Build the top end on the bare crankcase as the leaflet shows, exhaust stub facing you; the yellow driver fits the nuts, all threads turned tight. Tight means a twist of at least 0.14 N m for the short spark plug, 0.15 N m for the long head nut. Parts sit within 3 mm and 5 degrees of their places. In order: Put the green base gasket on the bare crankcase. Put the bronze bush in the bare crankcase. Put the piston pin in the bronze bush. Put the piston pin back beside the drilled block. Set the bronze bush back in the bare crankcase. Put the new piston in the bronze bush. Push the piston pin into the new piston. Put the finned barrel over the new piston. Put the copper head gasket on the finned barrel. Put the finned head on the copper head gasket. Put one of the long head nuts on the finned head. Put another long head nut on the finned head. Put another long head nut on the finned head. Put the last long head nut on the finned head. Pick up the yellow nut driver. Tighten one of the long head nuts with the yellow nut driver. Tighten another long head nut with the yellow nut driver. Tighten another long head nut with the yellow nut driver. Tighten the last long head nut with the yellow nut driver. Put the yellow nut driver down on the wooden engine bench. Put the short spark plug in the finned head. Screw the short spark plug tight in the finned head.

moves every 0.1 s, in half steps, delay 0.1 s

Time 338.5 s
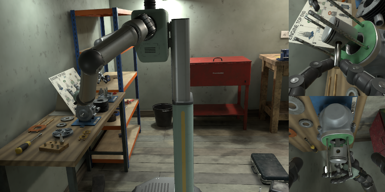C516 R409594678491570430599500486100t500440645i523602629m500558647r477603629e476514768 L405606628469525592556583497006t500513645i523422645m500489646r477420644e450537509

L505498507
L504498509
L504498511
L504498511
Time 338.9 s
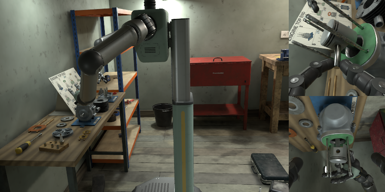C516 R409594678491570430599500486100t500440645i523602629m500558647r477603629e476514768 L405606630469525592556583497006t500513645i523422645m500489646r477420644e450538510

L504498509
L502498509
L504498509
L504500509
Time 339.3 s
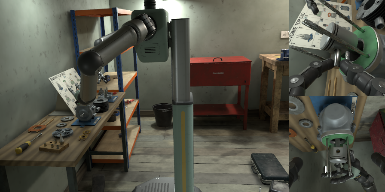C516 R409594678491570430599500486100t500440645i523602629m500558647r477603629e476514768 L405606632469525592556583497006t500513645i523422645m500489646r477420644e449539511

L504498511
L502498509
L503498505
L503500503
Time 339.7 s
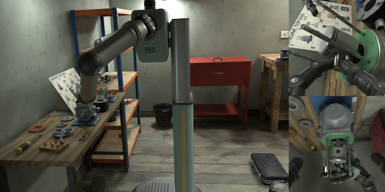C516 R409594678491570430599500486100t500440645i523602629m500558647r477603629e476514768 L406606634469525592556583497006t500513645i523422645m500489646r477420644e448539512

hold
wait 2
Lt500496498m500507497
Lt500501500m500501500
Lm500499500
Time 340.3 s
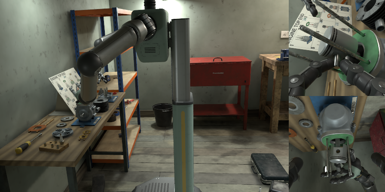C516 R409594678491570430599500486100t500440645i523602629m500558647r477603629e476514768 L406606634469525592556583497007t500513645i523422645m500489647r477420644e448540512

hold
Lt500501500m500499500
hold
Lt500504500m500497500
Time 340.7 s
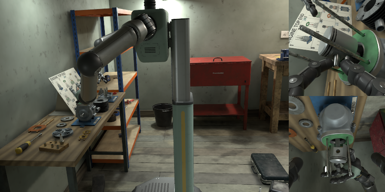C516 R409594678491570430599500486100t500440645i523602629m500558647r477603629e476514768 L406606634469525592556583497010t500515645i523422645m500487647r477420644e448540512

Lt500503500
Lt500502500i500496498r500496498
Li500487493r500487492
L501498494i500486492r500483489
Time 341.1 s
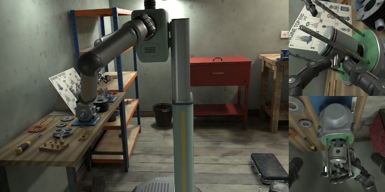C516 R409594678491570430599500486100t500440645i523602629m500558647r477603629e476514768 L406606634469525592556583497015t500517645i523417643m500484647r477416642e448540512

L499498485i500487492r500485489
L499498477i500488491r500489492
L499498475i500490492
L500498482i500493494r500496497
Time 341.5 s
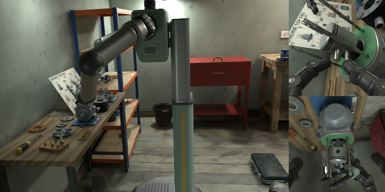C516 R409594678491570430599500486100t500440645i523602629m500558647r477603629e476514768 L405606630469525592556583497015t500517645i523402633m500484647r477399630e450538510

Li500496497
hold
L502498500
hold
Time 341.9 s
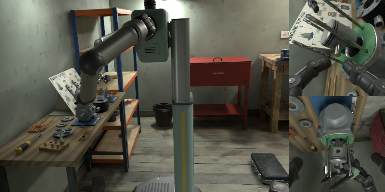C516 R409594678491570430599500486100t500440645i523602629m500558647r477603629e476514768 L405606629469525592556583497015t500517645i523398629m500484647r477398630e450538509

Lt500497500m500504500
L500496500t500495500m500506500
L498494500
L496492501t500497499m500504498
L496490501t500494498i500502502m500509496r500502502
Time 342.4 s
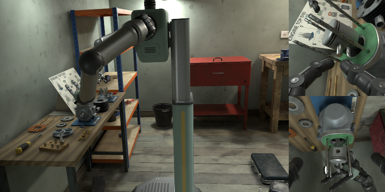C516 R409594678491570430599500486100t500440645i523602629m500558647r477603629e476514768 L404605629469525592556583497006t500513645i523398629m500490647r477398630e450538509

L495490503t500499500i500500499m500501500r500500499
L497492503m500498501
L499494506t500501501r500498498
L500496508r500498498
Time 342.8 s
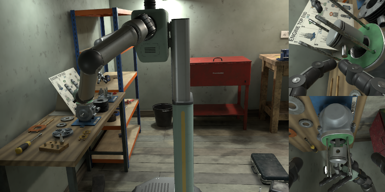C516 R409594678491570430599500486100t500440645i523602629m500558647r477603629e476514768 L403604630469525592556583497003t500512645i523401632m500491646r477401632e450537509

L502498509i500498498
L504498509
L504498509i500498498
L504500509i500495496r500497498
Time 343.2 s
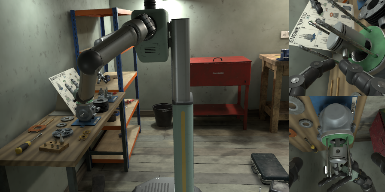C516 R409594678491570430599500486100t500440645i523602629m500558647r477603629e476514768 L403604632469525592556583497004t500512645i523403634m500490646r477402633e449538510

L504500511
L504498511r500496496
L504498509e487498511
L503498507i500498498r500498498e490496508
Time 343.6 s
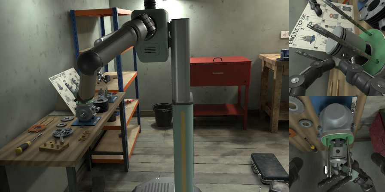C516 R409594678491570430599500486100t500440645i523602629m500558647r477603629e476514768 L404604634469525592556583497004t500512645i523399630m500490646r477398630e447538512

L503498507
hold
Li500498498
L502498500
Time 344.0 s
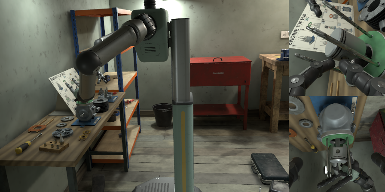C516 R409594678491570430599500486100t500440645i523602629m500558647r477603629e476514768 L404604635469525592556583497004t500512645i523399631m500490646r477397629e447538512

Li500497497
hold
hold
L501498486m500500501
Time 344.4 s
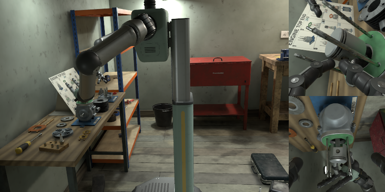C516 R409594678491570430599500486100t500440645i523602629m500558647r477603629e476514768 L404604635469525592556583497004t500512645i523399631m500490646r477397629e447538512

L498498465
L498498465
hold
Lm500500499
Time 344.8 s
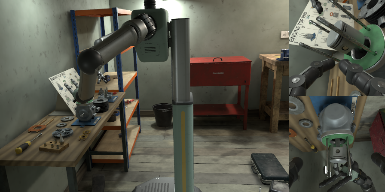C516 R409594677491571430599500486100t500440645i523602629m500558647r477603629e476514768 L403604630469525592556583497004t500512645i523399631m500490647r477397629e449537509

L500500500
L500500500498500500500
R505504503509498504500 L500498490498502502500t500504500m500496500
R508510508523494509500 L499496475497502505500t500507500m500493500
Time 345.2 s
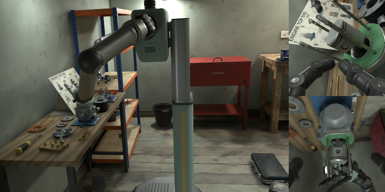C516 R409595678490572431599501487100t500440645i523602629m500558647r477603629e476514768 L403604629469525592556583496005t500512645i523399631m500489646r477397629e450536509

R513520513538488515500 L499494469489512520500t500510500m500490500
R516528518552482522500 L498490473479524538500t500512500m500489500
R517534524560480524500 L495490476473528547500t500512500m500488500
R519534527563480522500 L496488483470530551500t500513500m500488500
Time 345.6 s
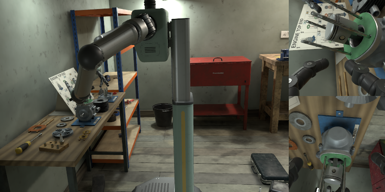C516 R412601683485590459598518503100t500440645i523602629m500558647r477603629e470510765 L402603623475531592532592477029t500524645i523399631m500477646r477397629e450530506

R519536527564480518500e431476452 L499488485472532551500t500513500m500488500e486460499
R519536527564478514500e413478431 L499486485472534551500t500513500m500488500
R519536527565478510500e405484413 L497488485474534552500t500512500m500488500
R519536527566478507500 L497488485477536550500t500512500m500488500
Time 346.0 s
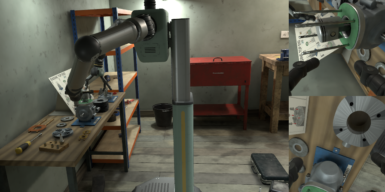C516 R415609690477597501593522529100t500440645i523602629m500558647r477603629e454505752 L402601620483542589486589456057t500538645i523399631m500463646r477397629e449522505

R519536525565480502500 L499488487477538548500t500513500m500488500
R519538525566480500500e400508342 L499488487477538546500t500513500m500488500
R514532521557482500500e421498341 L499488487479540547500t500513500m500488500
R510522519545486502500e447498363 L499486487481542547500t500511500m500490500
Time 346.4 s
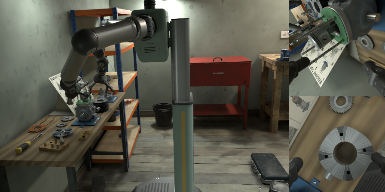C516 R418617695472588539586506550100t500440645i523602629m500558647r477603629e435506722 L401599616492551585444568453085t500552645i523399631m500449647r477397629e447516506

R510512512528492502500e471506411 L501486488482544545500m500493500e488482508
R507504508512498501500e488506461 L500486490484544546500e490480508
L500490492484546546500
L496488491486548544500e480480514
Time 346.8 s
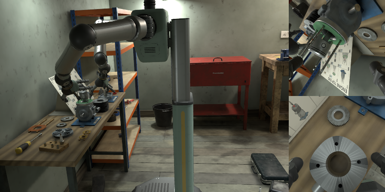C516 R419618697470582549584500554100t500440645i523602629m500558647r477603629e431506711 L401597613500560580412538472098t500558645i523399631m500442647r477397629e445510507

L496488489487550542500e484486515
L499488487487550542500e480476514
L501488488490544537500
L502490492492534529500
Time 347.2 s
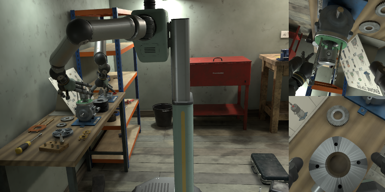C516 R419618697470582549585499553100t500440645i523602629m500558647r477603629e431506710 L400595610508568573400507504099t500559645i523399631m500442647r477397629e442506510

L502494498494520517500
hold
hold
L502498500500500500500
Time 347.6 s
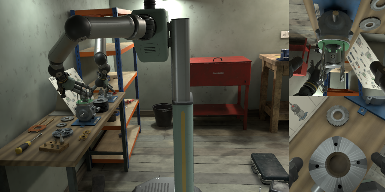C516 R419619697470582549585499553100t500440645i523602629m500558647r477603629e431506710 L400594610509571570401500513099t500559645i523399631m500442647r477397629e441504510

hold
hold
R503498505
hold
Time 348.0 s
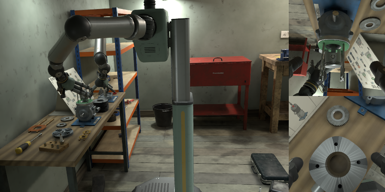C516 R419618697470582549585499553100t500440645i523602629m500558647r477603629e431506711 L400594609509571570401500513099t500559645i523399631m500442647r477397629e441504510

hold
R502500500
Rt500499500i500498501m500501500r500498502
Rt500495501i500491507m500506501r500491508
Rt500489501i500482513m500507501r500483512
Rt500489500i500483511m500513499r500476514
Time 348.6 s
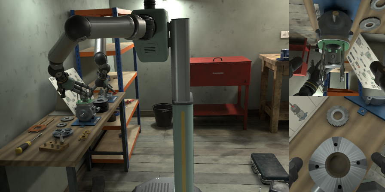C516 R419619697470582549585499553107t500437646i523597633m500562647r477599633e431506711 L400594609509571570401500513099t500559645i523399631m500442647r477397629e441504510

Rt500489499i500482510m500510499r500480511
Ri500486507m500508499r500487506
Ri500491504
Rm500501500
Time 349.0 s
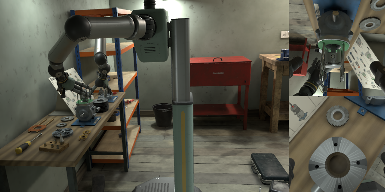C516 R419619697470582549585499553126t500425645i523577645m500574646r477576646e431506711 L400594609509571570401500513099t500559645i523399631m500442647r477397629e441504510

hold
R504508501m500499500e498502491
R505520497500498500500e494502474
R505536495t500501500e490514469
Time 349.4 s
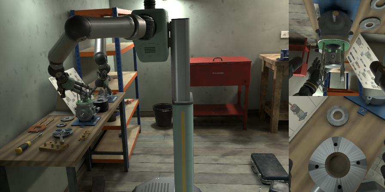C516 R419620697470582549584499553126t500424645i523574647m500574647r477574646e431506708 L400594610509571570401500513099t500559645i523399631m500442647r477397629e441504510

R506550493500498500500e495534474
R505554495500498500500e498544481
R504548499
R504538501
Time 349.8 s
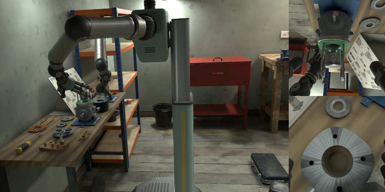C516 R420631695469582549584499555126t500425645i523574647m500573646r477574646e430514703 L400594609509571570401500513099t500559645i523399631m500442647r477397629e441504510

R504528501e503528507
R502516502e504522511
R502506502
hold
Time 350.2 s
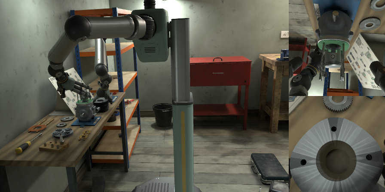C516 R420636696469582548584499555126t500425645i523574647m500573646r477574646e431519704 L400594609509571570401500513099t500559645i523399631m500442647r477397629e441504510

hold
Rt500502500i500498500m500498500r500497500
Rt500505500i500495500m500495500r500494500
R504498501i500495500m500495500
Rt500504500i500495500m500495500r500495500
R502498500t500503500i500495500m500495500r500495500
